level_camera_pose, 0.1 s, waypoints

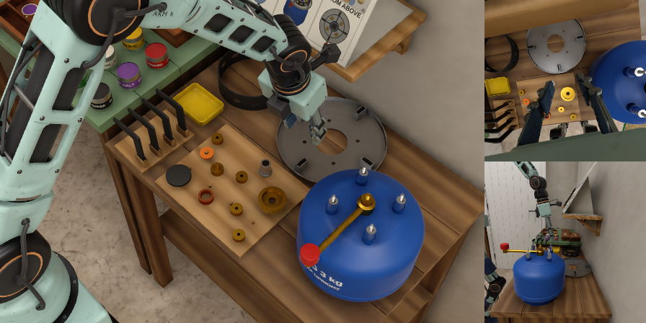R 93 993 762, 17 96 20, 77 0 -64, 50. Camera 1214, -2 82 57, 100 2 0
R523748440517596520577500436050

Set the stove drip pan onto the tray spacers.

R522761445522594526576500435050
